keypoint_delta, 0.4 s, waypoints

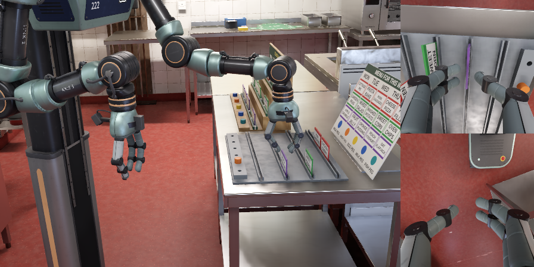R -181 425 931, 0 100 0, 32 0 95, 26, tips 0 -22 146, 12 21 147, -12 21 147. L 232 502 1218, 5 100 0, -100 5 0, 22, tips 0 20 145, 12 -19 147, -12 -19 146. Base. Camera 594, -1 35 94, 100 4 0

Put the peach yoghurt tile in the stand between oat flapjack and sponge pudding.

R500500500501500504499500495t500499501i500500500m500500500 L501523500511499497485501497t500493500i500507500m500507500 B500500500
